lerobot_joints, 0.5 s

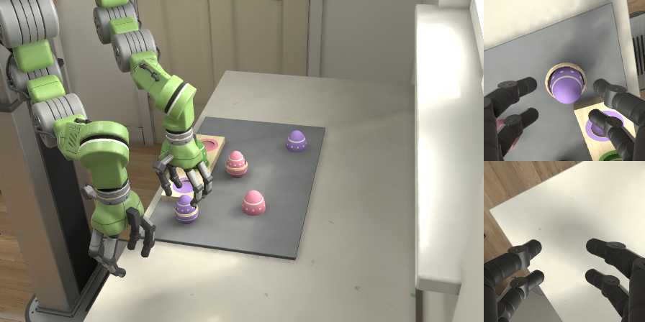R joints 45 -19 85 48 63 -152 -49, 369 -487 156, 0 0 -100, 39 92 0, 45, tips 19 -30 146, 18 30 146, -18 31 146, -18 -31 147. L joints -52 7 67 26 43 -124 74, 390 -197 93, 0 0 -100, -94 35 0, 57, tips 19 36 147, 18 -36 147, -18 -36 147, -18 35 147. Torso joints 684. Base. Camera 800 -1234 946, -21 79 -57, 97 23 -3
{"right_j1.pos": 45.0, "right_j2.pos": -19.0, "right_j3.pos": 85.0, "right_j4.pos": 48.4, "right_j5.pos": 63.2, "right_j6.pos": -151.6, "right_j7.pos": -48.8, "right_grip.pos": 35, "right_thumb_x.pos": 18.6, "right_thumb_y.pos": -30.3, "right_thumb_z.pos": 146.2, "right_index_x.pos": 18.4, "right_index_y.pos": 30.2, "right_index_z.pos": 146.1, "right_middle_x.pos": -18.4, "right_middle_y.pos": 30.7, "right_middle_z.pos": 146.5, "right_ring_x.pos": -18.4, "right_ring_y.pos": -30.8, "right_ring_z.pos": 146.6, "left_j1.pos": -51.9, "left_j2.pos": 7.0, "left_j3.pos": 66.7, "left_j4.pos": 25.9, "left_j5.pos": 43.0, "left_j6.pos": -123.6, "left_j7.pos": 74.4, "left_grip.pos": 45, "left_thumb_x.pos": 18.7, "left_thumb_y.pos": 36.4, "left_thumb_z.pos": 146.6, "left_index_x.pos": 18.4, "left_index_y.pos": -36.1, "left_index_z.pos": 147.1, "left_middle_x.pos": -18.4, "left_middle_y.pos": -36.2, "left_middle_z.pos": 146.7, "left_ring_x.pos": -18.4, "left_ring_y.pos": 35.4, "left_ring_z.pos": 146.9, "t1.pos": 683.6, "forward.pos": 0.0, "left.pos": 0.0, "turn_left.pos": 0.0}

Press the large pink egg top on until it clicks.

{"right_j1.pos": 45.0, "right_j2.pos": -19.1, "right_j3.pos": 85.7, "right_j4.pos": 48.0, "right_j5.pos": 63.6, "right_j6.pos": -152.1, "right_j7.pos": -48.4, "right_grip.pos": 36, "right_thumb_x.pos": 19.2, "right_thumb_y.pos": -30.6, "right_thumb_z.pos": 146.1, "right_index_x.pos": 18.4, "right_index_y.pos": 31.2, "right_index_z.pos": 146.1, "right_middle_x.pos": -18.4, "right_middle_y.pos": 31.3, "right_middle_z.pos": 146.4, "right_ring_x.pos": -18.4, "right_ring_y.pos": -31.1, "right_ring_z.pos": 146.5, "left_j1.pos": -38.8, "left_j2.pos": 21.2, "left_j3.pos": 55.7, "left_j4.pos": 22.0, "left_j5.pos": 42.4, "left_j6.pos": -122.7, "left_j7.pos": 62.8, "left_grip.pos": 46, "left_thumb_x.pos": 18.6, "left_thumb_y.pos": 37.3, "left_thumb_z.pos": 146.7, "left_index_x.pos": 18.4, "left_index_y.pos": -37.4, "left_index_z.pos": 147.2, "left_middle_x.pos": -18.4, "left_middle_y.pos": -37.7, "left_middle_z.pos": 146.8, "left_ring_x.pos": -18.4, "left_ring_y.pos": 36.8, "left_ring_z.pos": 147.0, "t1.pos": 680.8, "forward.pos": -0.1, "left.pos": 0.0, "turn_left.pos": 0.0}
